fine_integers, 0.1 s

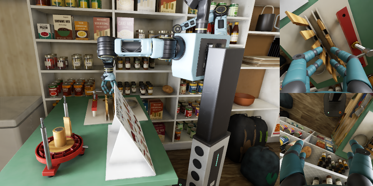R 376 -166 358, 0 0 -100, 0 100 0, 112, tips 19 -66 131, 19 66 131, -19 66 131, -19 -66 131. L 479 339 154, -1 0 -100, 81 59 -1, 18, tips 18 17 131, 19 -17 131, -19 -17 131, -19 17 131. Base. Camera -519 825 507, 76 -57 -31, -59 -81 3
37585,-16622,35819,9,-31403,13,11170,1857,-6585,13116,1857,6569,13122,-1857,6569,13122,-1857,-6569,13122,47907,33940,15428,-14160,-27888,52,1806,1837,1715,13139,1857,-1712,13064,-1857,-1748,13110,-1857,1682,13061,0,0,0

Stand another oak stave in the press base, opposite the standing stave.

37581,-16636,35810,10,-31393,-9,11170,1857,-6583,13116,1857,6567,13122,-1857,6567,13122,-1857,-6567,13122,52850,29842,14921,-11118,-29288,-14,1818,1838,1709,13142,1857,-1687,13066,-1857,-1694,13041,-1857,1644,13017,-5,8,-4
